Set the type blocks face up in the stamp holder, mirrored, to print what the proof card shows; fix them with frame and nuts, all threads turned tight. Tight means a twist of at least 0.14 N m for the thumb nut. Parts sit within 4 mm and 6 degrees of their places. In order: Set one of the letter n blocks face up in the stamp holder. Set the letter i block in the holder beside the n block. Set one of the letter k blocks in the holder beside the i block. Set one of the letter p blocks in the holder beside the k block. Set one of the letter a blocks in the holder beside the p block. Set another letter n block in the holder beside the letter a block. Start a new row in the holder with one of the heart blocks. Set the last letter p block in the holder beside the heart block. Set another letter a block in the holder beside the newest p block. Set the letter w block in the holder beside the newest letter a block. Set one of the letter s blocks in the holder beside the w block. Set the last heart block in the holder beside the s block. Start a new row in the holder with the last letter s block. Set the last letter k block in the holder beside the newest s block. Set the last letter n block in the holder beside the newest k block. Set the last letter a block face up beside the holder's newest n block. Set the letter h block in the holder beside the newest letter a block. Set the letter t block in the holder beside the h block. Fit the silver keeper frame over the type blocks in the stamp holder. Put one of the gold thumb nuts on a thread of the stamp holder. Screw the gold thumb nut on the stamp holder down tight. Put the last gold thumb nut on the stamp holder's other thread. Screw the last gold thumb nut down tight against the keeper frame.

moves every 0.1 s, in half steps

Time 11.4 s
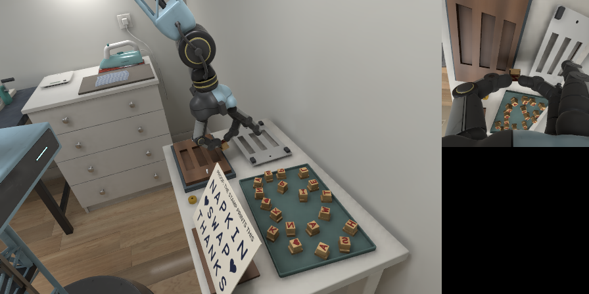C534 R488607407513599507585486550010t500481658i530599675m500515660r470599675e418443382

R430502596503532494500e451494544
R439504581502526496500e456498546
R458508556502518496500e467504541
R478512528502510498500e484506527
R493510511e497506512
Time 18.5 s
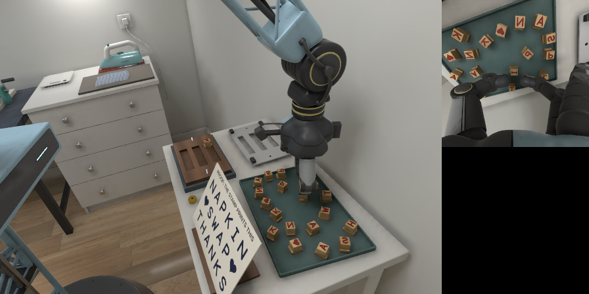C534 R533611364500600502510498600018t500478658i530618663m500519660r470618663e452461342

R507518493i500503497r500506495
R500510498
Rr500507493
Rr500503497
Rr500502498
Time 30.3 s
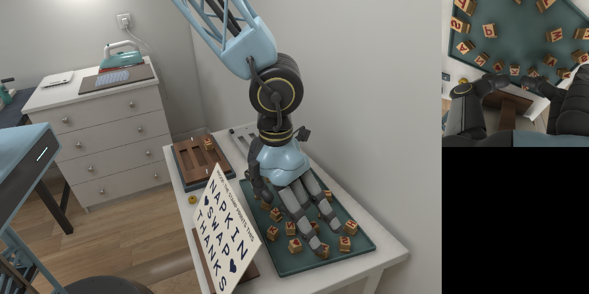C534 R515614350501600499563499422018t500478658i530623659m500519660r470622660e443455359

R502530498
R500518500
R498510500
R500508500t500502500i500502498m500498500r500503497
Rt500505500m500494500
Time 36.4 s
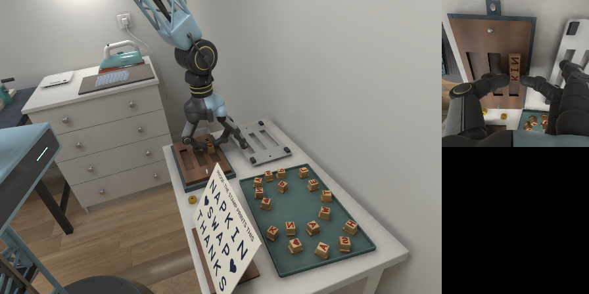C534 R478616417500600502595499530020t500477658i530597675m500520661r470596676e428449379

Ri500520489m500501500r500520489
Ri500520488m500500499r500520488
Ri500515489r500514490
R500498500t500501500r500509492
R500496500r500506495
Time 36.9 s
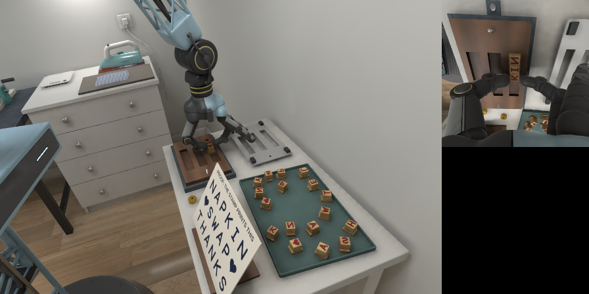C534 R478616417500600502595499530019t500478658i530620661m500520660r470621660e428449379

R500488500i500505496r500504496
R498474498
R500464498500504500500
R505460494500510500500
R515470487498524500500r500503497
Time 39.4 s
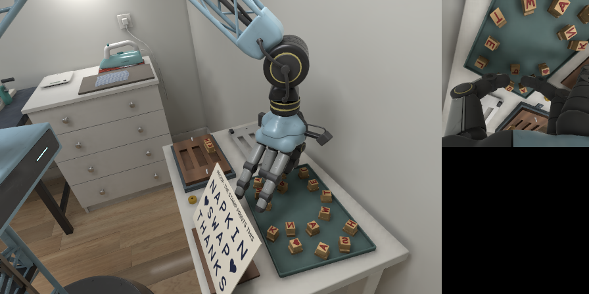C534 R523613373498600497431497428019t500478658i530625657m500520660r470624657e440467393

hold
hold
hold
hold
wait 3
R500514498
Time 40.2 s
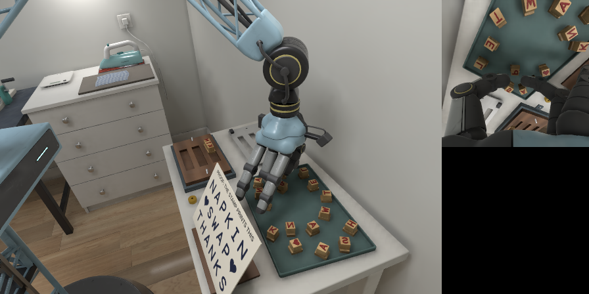C534 R523613372499600497431497427019t500478658i530625657m500520660r470624657e440467393

R502528496498498500500
R502530496
R502518500
R500510500
R500508500t500502500m500498500
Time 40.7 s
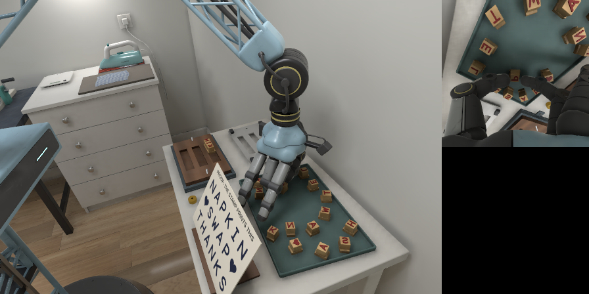C534 R523619372499600496432496427019t500478658i530625657m500520660r470624657e443470393

Rt500505500m500495500
hold
Rt500504500m500495500
Rt500500499m500498499
Rt500501498i500497503m500496497r500496503
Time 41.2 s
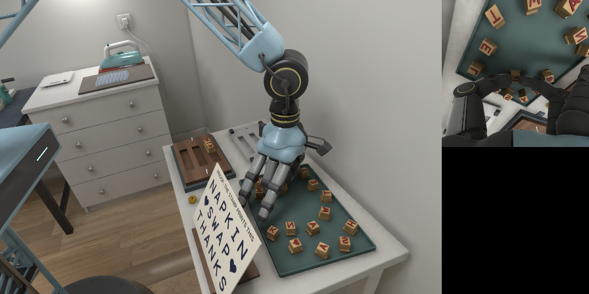C534 R523619372499600496432496427011t500482658i530625657m500516660r470624657e443470393

R500498500i500495504r500494505
R500482500t500503498i500494505m500495498r500494505
R500462500t500504498i500494504m500494498r500494505
R498442500500498500500t500505498i500492506r500493505
R494434502500492500500i500492506m500493497r500492506
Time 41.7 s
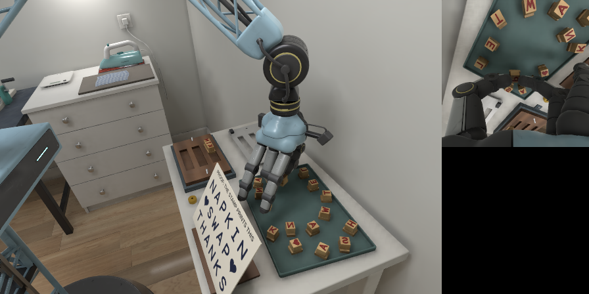C534 R523611372499600496433496426011t500482658i530615665m500515660r470614665e440467393

R485448513500474502500t500506497i500492505m500492496r500492505
R474472524498454502500i500492505m500490495r500492505
R459492538496432502500t500507497i500492505r500492505
R449498544496416502500i500492505m500489494r500493504
R444498549496408502500t500508496i500492504m500488494r500492504
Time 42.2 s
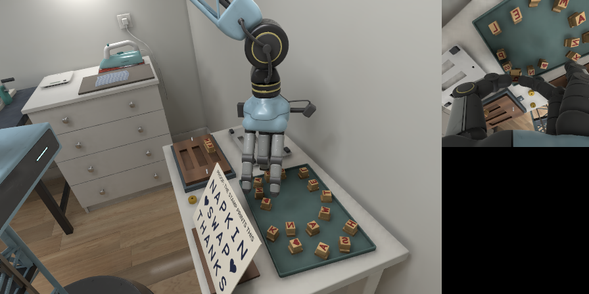C534 R514606380500600493481493402010t500482658i530602673m500515660r470603672e432458391

R444500549496406500500i500494503r500493504
R444498551496406500500i500495502r500494503
R442498551494406500500
R442500551494406499500i500497501r500497501
R442500551496406498500
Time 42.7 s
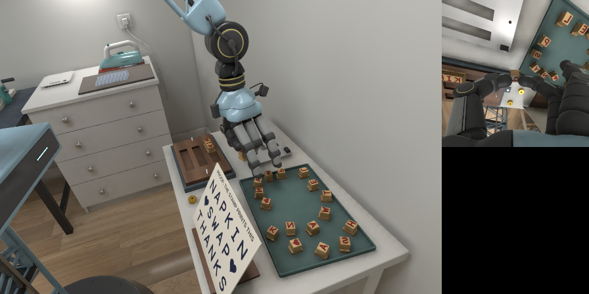C534 R499606393508599491561488421010t500482658i530596675m500515660r470595676e422449388

R444498549498406496500
R444498547498406496500
R444500547498406496500
R444500547500408496500
R447500544500412496500
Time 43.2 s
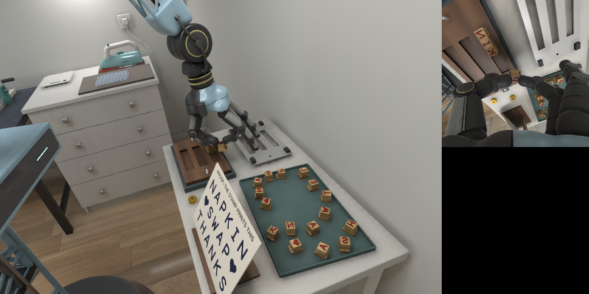C534 R485606406516599498598484493010t500482658i530595676m500515660r470595676e416442381

R453502538502422496500
R464510529502442498500
R479516518502464500500
R491516507500482500500
R496514502
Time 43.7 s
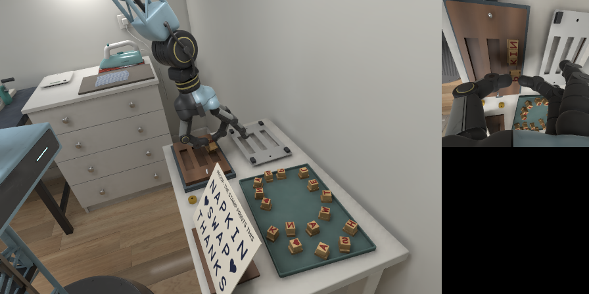C534 R479608412518598505593482531010t500482658i530595676m500515660r470595676e417441377

hold
hold
hold
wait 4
R500514500504500500500
R498526502506498500500
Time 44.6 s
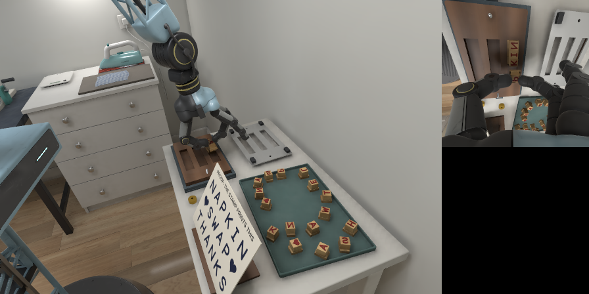C534 R479610412518598506593481531010t500482658i530595676m500515660r470595676e418442377

R498528502
R498516502502500500500
R496508500
R496504496500500502500
R498502498497500508500
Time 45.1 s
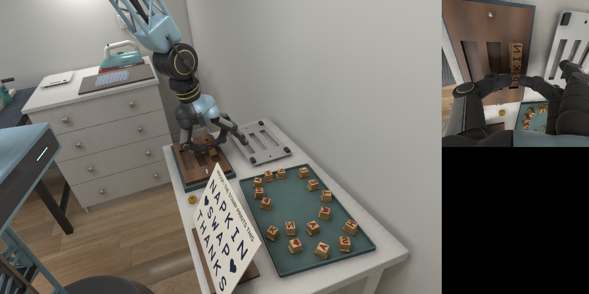C534 R478614412518598508593481531010t500482658i530595676m500515660r470595676e421444378

R502502502495500516500
R506504503494500521500
R506506503494500521500
R504508504
R502510504499500506500t500507496i500499501m500489494
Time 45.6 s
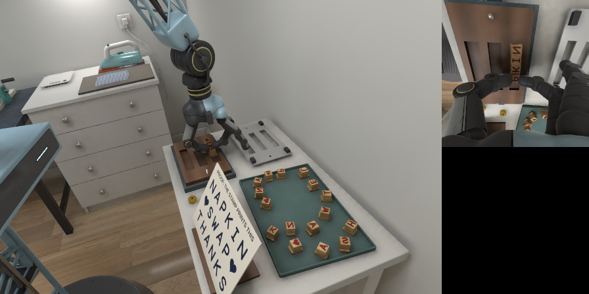C534 R479616413503600503595496531010t500482658i530595676m500515660r470595676e428448375

hold
hold
R500500500m500488494
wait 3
Rt500506497m500490495
R500502500t500503499m500496498
Rt500499500m500501500
hold
hold
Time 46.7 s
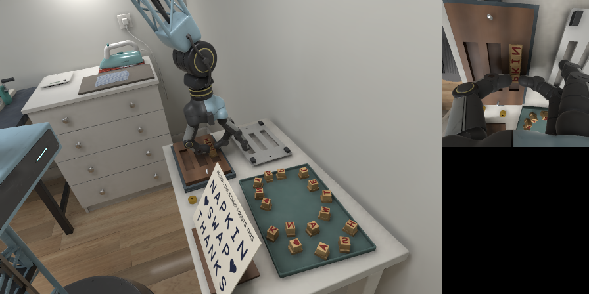C534 R479616413502600503595497531012t500481658i530594677m500516660r470595676e429448375

R500502500t500498500m500502500
Rt500497500m500503500
Rt500496500m500504500
Ri500502499r500502499
Rt500499500i500516492m500501500r500515492
Ri500517491r500520489
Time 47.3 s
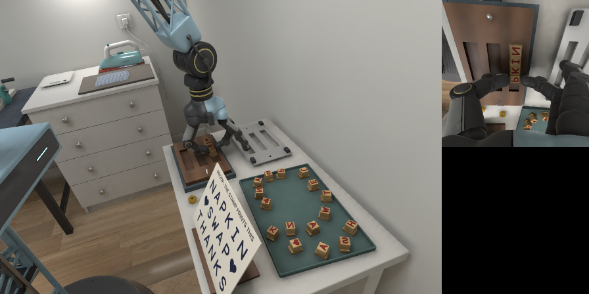C534 R479617413502600503595497531019t500477658i530599675m500520660r470598674e429448375

Ri500516490r500517490
Ri500513491r500514490
R500498500i500513490r500511491
R500494500i500510492r500509493
R500482500
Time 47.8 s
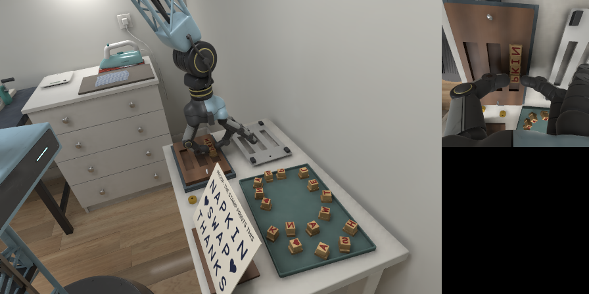C534 R479616413502600503595497531019t500478658i530622660m500520660r470622659e429448375

R500470498i500503497
R503460494
R509458487
R525472466i500504497
R543488442500498500500
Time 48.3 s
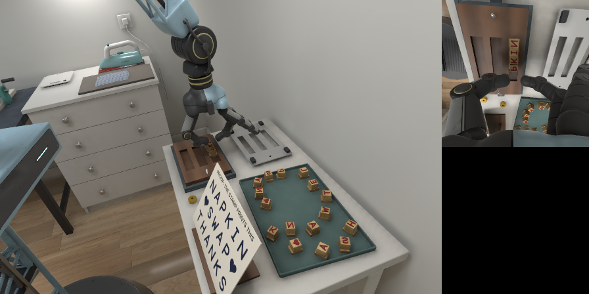C534 R481608410503600503595496531019t500478658i530622659m500520660r470624657e425443370

R560500419i500502498
R570500406500496500500i500501499
R574498400498496498500
R576500397
R576500397498498498500
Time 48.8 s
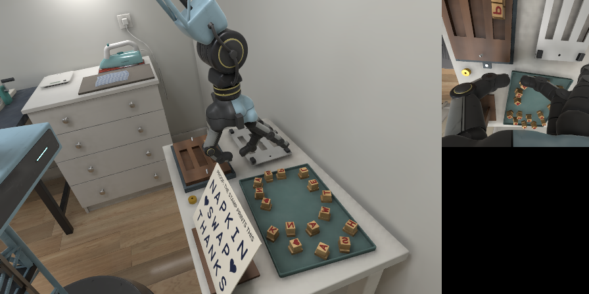C534 R498607387503600502594496534019t500478658i530625657m500520660r470624657e433445357

R576500395500496500500
R576500395500496500500
R576500397
R576500399498498498500
R574500400498496498500
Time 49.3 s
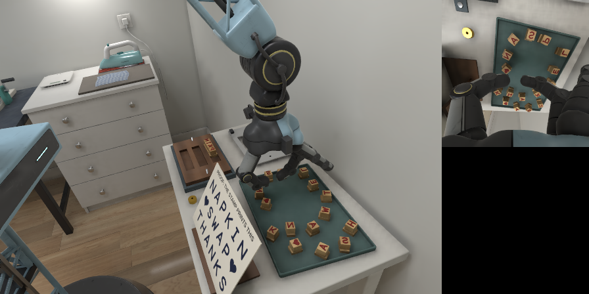C534 R517608360503600501593497537019t500478658i530625657m500520660r470624657e442451342

R570500404
R565504410498498498500
R551514432
R532526455
R516530479
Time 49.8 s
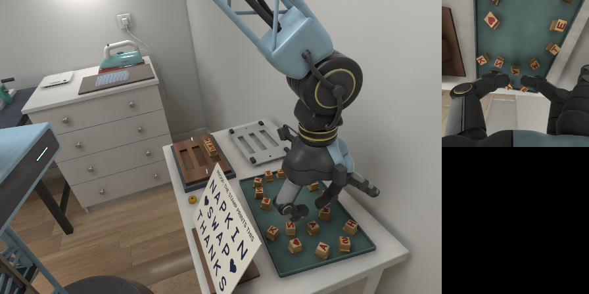C534 R532610341503600500592497539019t500478658i530625657m500520660r470624657e450458332

R505524494
R500512500
R498504500
hold
hold
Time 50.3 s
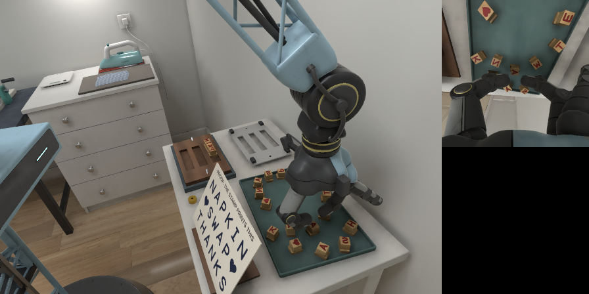C534 R533614340504600500592497539019t500478658i530625657m500520660r470624657e451460331

hold
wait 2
R500516502
R500532504
R500532502
R500520500
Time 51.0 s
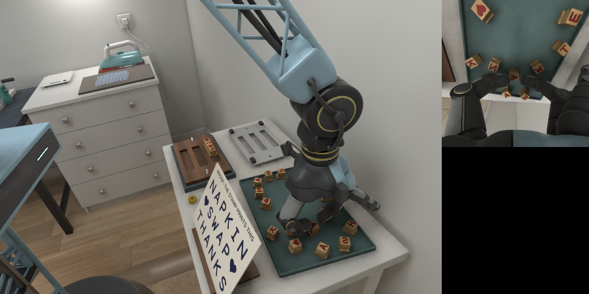C534 R533619340503600500592497539019t500478658i530625657m500520660r470624657e454463332

R500510500
R502508500t500502500m500498500
Rt500505500m500495500
Rm500495500
Rt500505500m500495500
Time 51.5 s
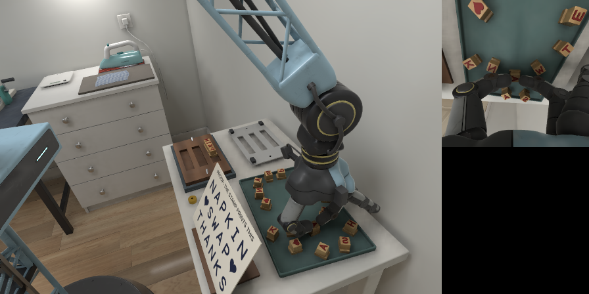C534 R533620340504600500592497539011t500481658i530625657m500516660r470624657e455464332

Rt500499499m500499499
Rt500501498i500498502m500495497r500498502
R500498500i500493505r500496504
R498482500t500503498i500493506m500495498r500495504
R498462500t500504498i500492506m500495498r500495504
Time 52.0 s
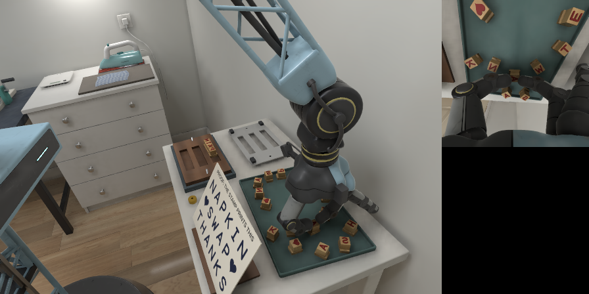C534 R533618340504600500592497539011t500481658i530619662m500515660r470620661e454463332

R498440502t500505498i500493505m500494497r500494504
R495432510502500500500i500492506m500493497r500492506
R485446531t500506497i500492505m500492496r500492506
R470470553502500498500i500492505m500491496r500492505
R457490582502502496500t500507497i500492505m500490495r500493505
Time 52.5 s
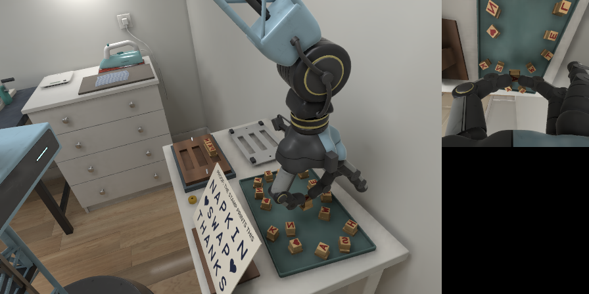C534 R529606348505600501592495538011t500481658i530607670m500515660r470609669e446454334

R446496597502504496500i500493504m500489495r500493504
R436500606502504496500t500508496i500492504m500488494r500493504
R434502606502502496500
R430500602502502496500i500495503r500495503
R426498600504502496500i500496502r500495502
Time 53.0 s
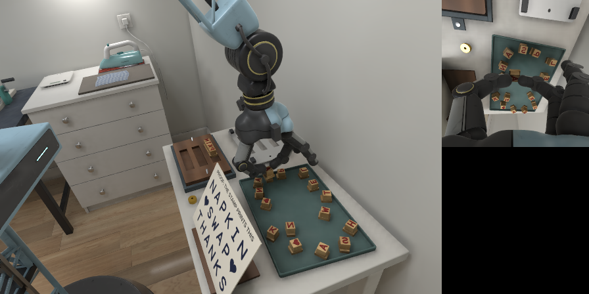C534 R514606372509600503593490536010t500481658i530598675m500515660r470601674e437447348

R422500597504502496500
R417500593503504494500t500507496m500489494r500497501
R415500591r500497501
R413500587502502496500
R416502579502502496500
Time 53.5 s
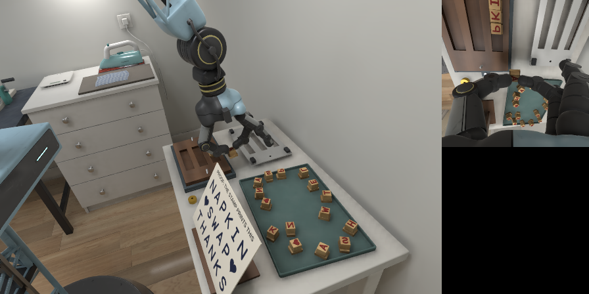C534 R491606398515599505593484533010t500481658i530595676m500515660r470595676e425441363

R422504571502502496500
R440510553502502496500
R463516533
R483518513
R496514504
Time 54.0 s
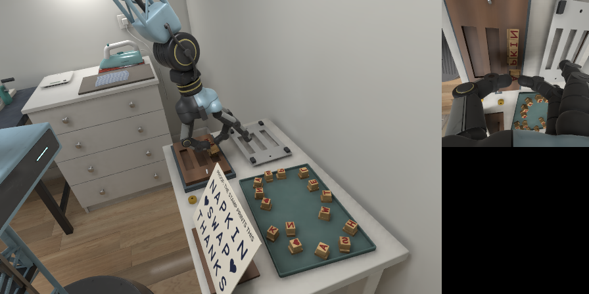C534 R480609407517598505593482531010t500481658i530595676m500515660r470595676e418440374

hold
R500502500
hold
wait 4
R498514500502502500500
R498528500504502502500
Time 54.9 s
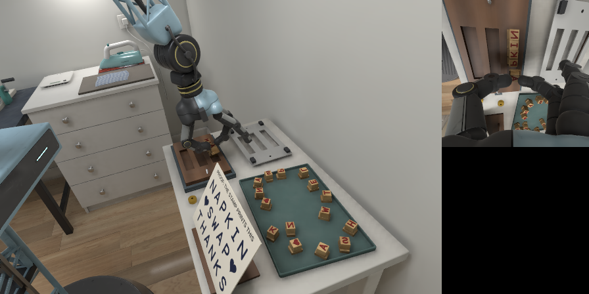C534 R480609407517598506593482531010t500481658i530595676m500515660r470595676e419441374

R498528502502502502500
R500516500
R496506500
R494504499500500502500
R498504500499500508500
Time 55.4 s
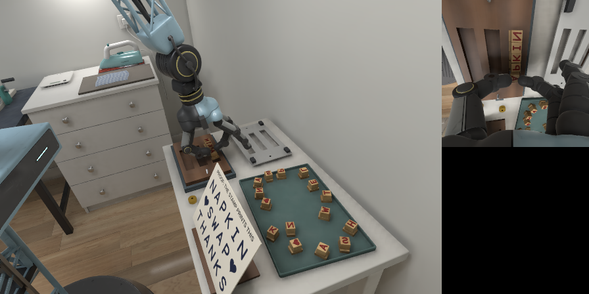C534 R480614408516598507594483530010t500481658i530595676m500515660r470595676e423444375

R502504502495500516500
R504504504494500521500
R506506503494500521500
R504508504495500512500
R502510502499500506500
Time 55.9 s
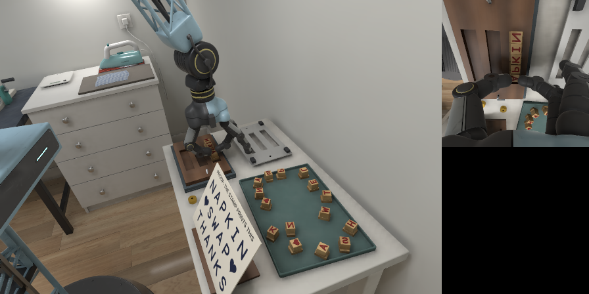C534 R480616408502600502595498530010t500481658i530595676m500515660r470595676e429448374

hold
hold
R500500500
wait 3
Rm500490495
R500502500t500503498m500496498
Rt500499500m500500501
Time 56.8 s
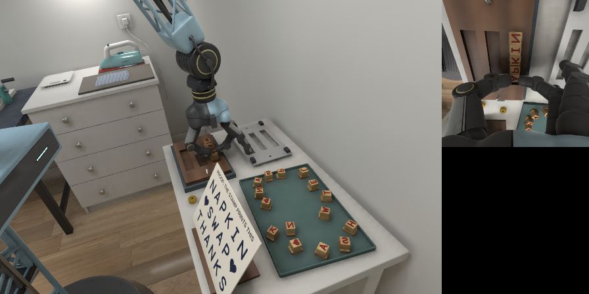C534 R480616408501600502595498530011t500481658i530595676m500515660r470595676e430448373

R500504500m500501500
Rt500499500
Rt500498500m500502500
Rt500497500m500503500
Rt500496500m500504500
Rt500497500i500504498r500504498
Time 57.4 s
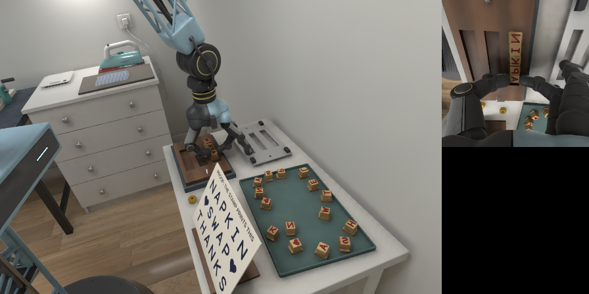C534 R480617408501600502595498530017t500478658i530595676m500518660r470595676e430448373

Rt500499500i500515492r500515492
Rt500501500i500520488r500517491
Ri500519488r500520487
R498498500i500515489r500516489
Ri500510493r500511491
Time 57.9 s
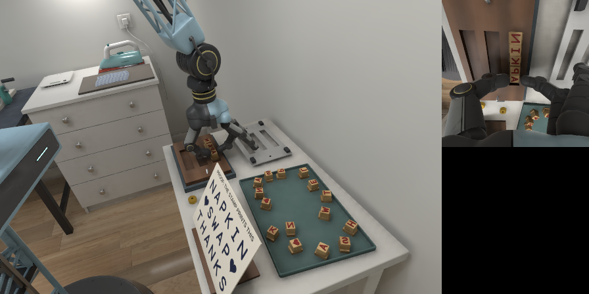C534 R480617408501600502595498530019t500478658i530618662m500520660r470618663e430448373

R500494500i500506495r500507495
R500484500i500503497
R500468500
R503460494500504500500
R509458485500512500500
